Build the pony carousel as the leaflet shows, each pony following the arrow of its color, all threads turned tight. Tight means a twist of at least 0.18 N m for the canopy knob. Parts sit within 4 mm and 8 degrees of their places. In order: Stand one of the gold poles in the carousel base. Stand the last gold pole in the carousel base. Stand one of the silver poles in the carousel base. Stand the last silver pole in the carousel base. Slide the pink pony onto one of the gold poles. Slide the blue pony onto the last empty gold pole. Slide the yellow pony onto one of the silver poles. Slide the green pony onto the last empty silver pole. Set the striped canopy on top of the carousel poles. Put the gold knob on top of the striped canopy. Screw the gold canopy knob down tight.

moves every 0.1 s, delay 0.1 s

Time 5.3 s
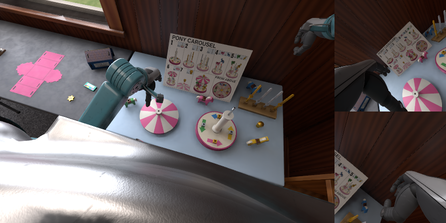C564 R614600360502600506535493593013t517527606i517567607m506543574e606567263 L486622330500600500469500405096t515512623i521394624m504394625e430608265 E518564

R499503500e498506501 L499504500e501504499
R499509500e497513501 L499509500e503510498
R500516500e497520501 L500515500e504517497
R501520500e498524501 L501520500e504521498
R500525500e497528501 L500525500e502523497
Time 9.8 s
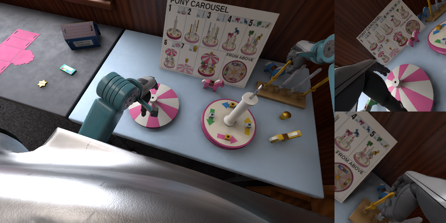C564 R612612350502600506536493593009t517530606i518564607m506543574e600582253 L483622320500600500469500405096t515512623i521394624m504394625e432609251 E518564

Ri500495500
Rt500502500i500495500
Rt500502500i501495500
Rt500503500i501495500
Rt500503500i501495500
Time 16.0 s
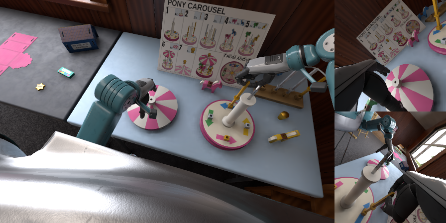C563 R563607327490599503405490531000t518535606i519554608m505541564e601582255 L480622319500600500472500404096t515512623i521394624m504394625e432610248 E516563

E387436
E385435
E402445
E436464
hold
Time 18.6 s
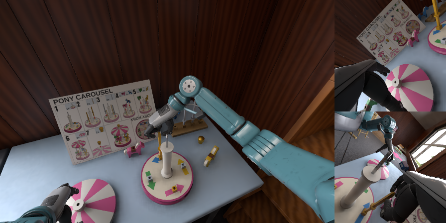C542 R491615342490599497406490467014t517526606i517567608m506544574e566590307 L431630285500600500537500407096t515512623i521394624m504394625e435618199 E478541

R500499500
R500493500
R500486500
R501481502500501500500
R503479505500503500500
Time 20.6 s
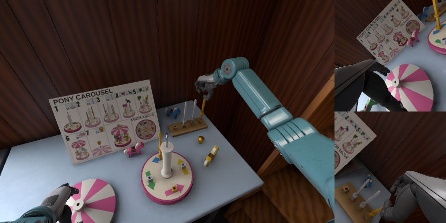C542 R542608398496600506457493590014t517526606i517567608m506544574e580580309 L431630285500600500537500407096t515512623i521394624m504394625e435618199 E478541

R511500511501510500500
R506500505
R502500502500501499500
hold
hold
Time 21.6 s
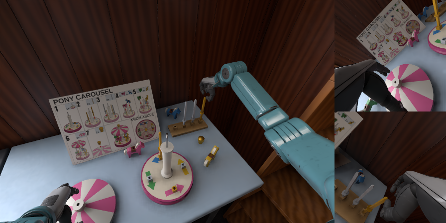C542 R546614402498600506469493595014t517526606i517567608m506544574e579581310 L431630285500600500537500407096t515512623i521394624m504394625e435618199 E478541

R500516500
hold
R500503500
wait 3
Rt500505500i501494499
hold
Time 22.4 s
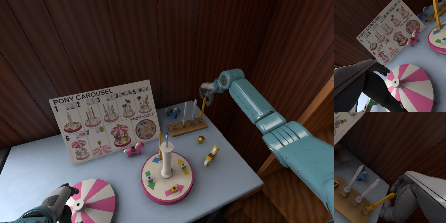C542 R546620402498600506469493595014t517526606i517567608m506544574e578583308 L431630285500600500537500407096t515512623i521394624m504394625e435618199 E478541

hold
Rt500502500i500495500
hold
Rt500502500i500496500
Rt500503500i500495500
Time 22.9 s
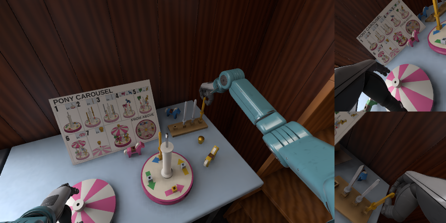C542 R546620402498600506469493595005t517532606i518559608m506544574e578583309 L431630285500600500537500407096t515512623i521394624m504394625e435618199 E478541

Rt500503500
Rt500504500i500495500
Rt500502500i500498500
Rt500500499i500498499
Rt501502498i501497497m500500497
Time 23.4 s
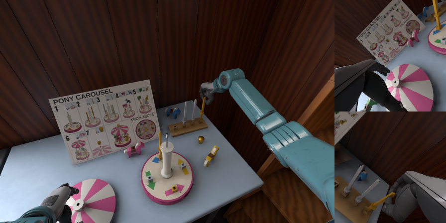C542 R546620402498600506469493595000t517535607i519555609m506544574e578583309 L431630285500600500537500407096t515512623i521394624m504394625e435618199 E478541

Rt501505497i501495496
Ri501496497m500500497
R500495500t501506498i501495498m500500497
R500487500m500500497
R500479499m500500497
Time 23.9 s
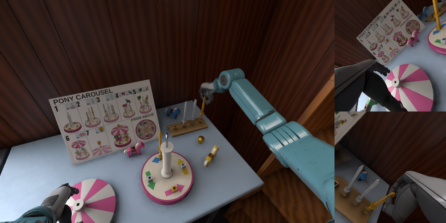C542 R546619402498600506469493595000t518535606i519554607m507544570e578583309 L431630285500600500537500407096t515512623i521394624m504394625e435618199 E478541

R499474496i501494497m500500497
R495471486500499500500
R489469471500498500500m500500497
R484470456500493500500
R479472444500486500500
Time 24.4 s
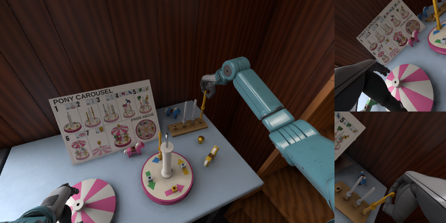C542 R544606396498600507468493594000t518535606i519554608m507544566e582581308 L431630285500600500537500407096t515512623i521394624m504394625e435618199 E478541

R476475438499479500500m500501498
R474479435499473500500
R474484434499468500500
R473488433499464500500
R472491432498461500500
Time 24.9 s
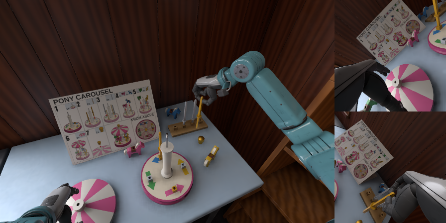C542 R532594365496600507434492575000t518535606i519554608m507545563e594583300 L431630285500600500537500407096t515512623i521394624m504394625e435618199 E478541

R471495433498458500500e500504497
R471500434499456500500e493507500
R470505436499455500500
R471510440499457501500
R473516447499461501500
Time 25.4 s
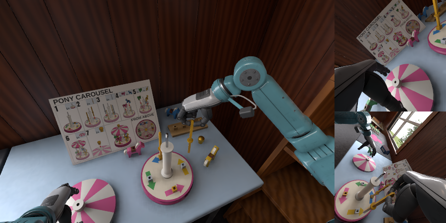C542 R517592330494600502401494512000t518535606i519554608m507545563e594585298 L431630285500600500537500407096t515512623i521394624m504394625e435618199 E478541

R477522456499468500500
R481526465499478500500
R487525476499488500500
R493521487499495501500
R497514495
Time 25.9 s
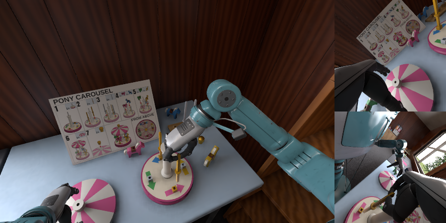C542 R506603309494600498407494464000t518535606i519554608m507545563e586591297 L431630285500600500537500407096t515512623i521394624m504394625e435618199 E478541

R499507499
hold
hold
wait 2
Rt500505497m499498499
hold
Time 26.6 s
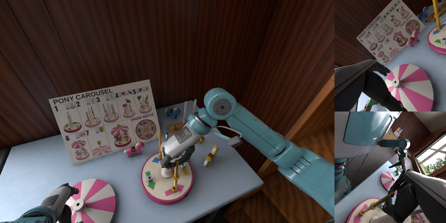C542 R505607308493600498408493463000t518535606i519554608m507545563e587593295 L431630285500600500537500407096t515512623i521394624m504394625e435618199 E478541

Rm499498500
hold
Rm500499501
Rm500499501
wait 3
R500501500
R500504500499502501500
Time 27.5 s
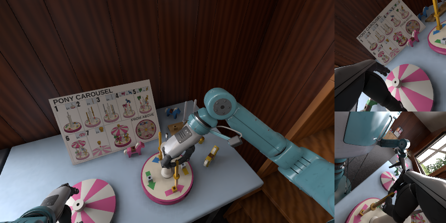C542 R505607308493600498408493463000t517535606i519554608m506541563e587593295 L431630285500600500537500407096t515512623i521394624m504394625e435618199 E478541

R500506501499503502500
R500506501499503502500
R500506500499503502500
R500506500
R500506500
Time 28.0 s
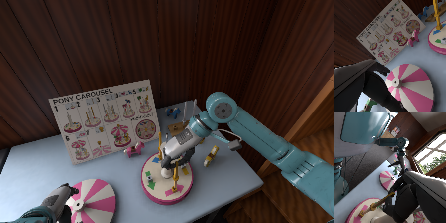C542 R505609308490599496406490467000t517535606i519554608m506541563e588594293 L431630285500600500537500407096t515512623i521394624m504394625e435618199 E478541

R500506500
R500506500
R500506500
R500506500
R500506500
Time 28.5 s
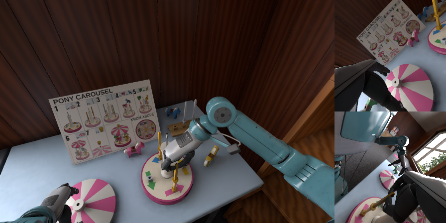C542 R505612308490599496406489467000t517535606i519554608m506541563e589595291 L431630285500600500537500407096t515512623i521394624m504394625e435618199 E478541

R500506500
R500505500
R500503500
hold
hold
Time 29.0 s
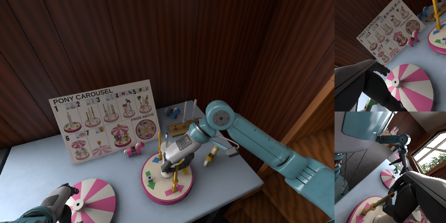C542 R505615308490599496406489467000t517535606i519554608m506541563e589596290 L431630285500600500537500407096t515512623i521394624m504394625e435618199 E478541

hold
Rm500499501
Rt500502499i500497499m500499500
Rt500499500i500501500m500501500
Rm500501499
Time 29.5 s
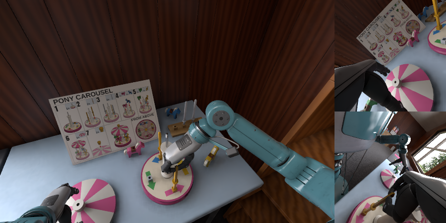C542 R505615308490599496406489467000t517535606i519554608m506541564e589596290 L431630285500600500537500407096t515512623i521394624m504394625e435618199 E478541

Rt500498500i500502500
Rt500497500i500502499
Rt500496500i500503500
Rt500492501i499511500m500500505
Rm501500506
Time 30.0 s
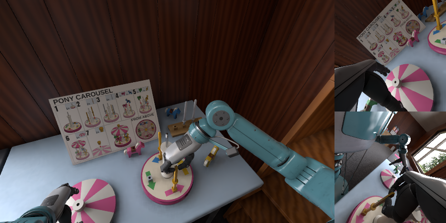C542 R505615308490599496406489467003t517531606i519557608m506542563e589596290 L431630285500600500537500407096t515512623i521394624m504394625e435618199 E478541

Rt500497500i499508500m501500506
Ri499503500m500501506
Rm500502505
Rt500501500
Rm500501502
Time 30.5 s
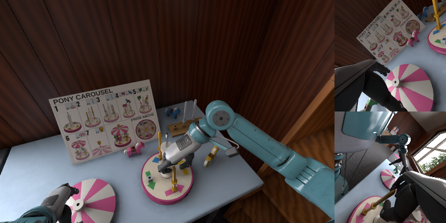C542 R505615308490599496406489467014t517526607i517567608m506542572e589596290 L431630285500600500537500407096t515512623i521394624m504394625e435618199 E478541

R500499500
hold
hold
R500495500
R500486500e496499504
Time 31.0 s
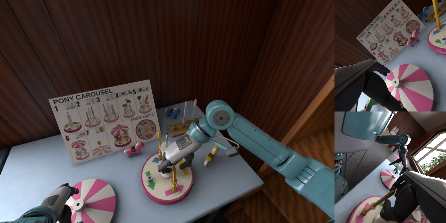C542 R505615308490599496406489467014t517526607i517568608m506543574e589596290 L431630285500600500537500407096t515512623i521394624m504394625e435618199 E478541

R500475501500501500500
R501464502500502500500
R505457512500508499500
R510453525500516499500
R514458540500526499500
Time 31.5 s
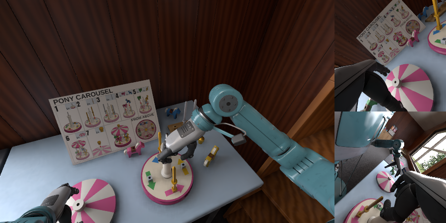C542 R506601310490599497405490472014t517526607i517568608m506543574e588592296 L431630285500600500537500407096t515512623i521394624m504394625e435618199 E478541

R517468552500534499500
R518481561500538500500
R517493566501539500500e502492505
R515503569501539499500e495497505
R513510570500538499500e490499507
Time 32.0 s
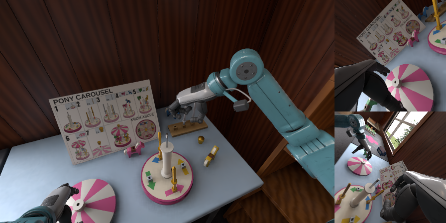C542 R514586338491600502405491530014t517526607i517568608m506543574e591583302 L431630285500600500537500407096t515512623i521394624m504394625e435618199 E478541

R512516569500536499500e485501508
R510522568501534499500
R508526565501532499500
R506528561501529499500
R504528552501523499500
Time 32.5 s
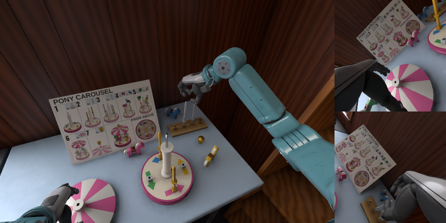C542 R521594373495600505441493581014t517526607i517568608m506543574e582583307 L431630285500600500537500407096t515512623i521394624m504394625e435618199 E478541

R502526542501518499500
R501522530501512499500
R500518518501507499500
R500512509501503499500
hold
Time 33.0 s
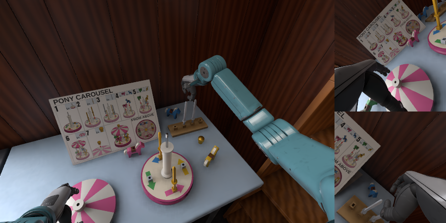C542 R523606393497600506467493594014t517526607i517568608m506543574e571583311 L431630285500600500537500407096t515512623i521394624m504394625e435618199 E478541

hold
hold
hold
R500508500
R500516501
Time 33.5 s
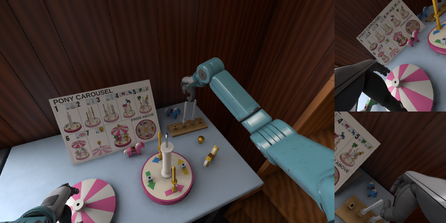C542 R522607394498600507468493594014t517526607i517568608m506543574e570583311 L431630285500600500537500407096t515512623i521394624m504394625e435618199 E478541

R500523501
R501524500
R501522499
R500516500
R499509500
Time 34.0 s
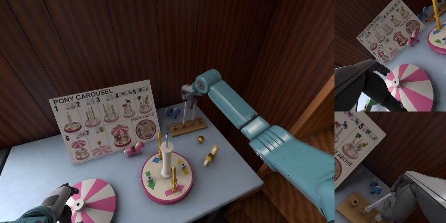C542 R523618394498600507468493594014t517526607i517568608m506543574e570587308 L431630285500600500537500407096t515512623i521394624m504394625e435618199 E478541

hold
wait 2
Rt500505500i500495500
hold
Ri501495500
Ri501495500
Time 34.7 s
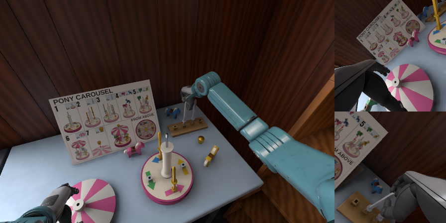C542 R523620394498600507468493594009t517530607i517564608m506543574e570587308 L431630285500600500537500407096t515512623i521394624m504394625e435618199 E478541

Rt500501500i501495500
Rt500502500i500495500
Rt500503500i500495500
Rt500504500i500495500
Ri501494500
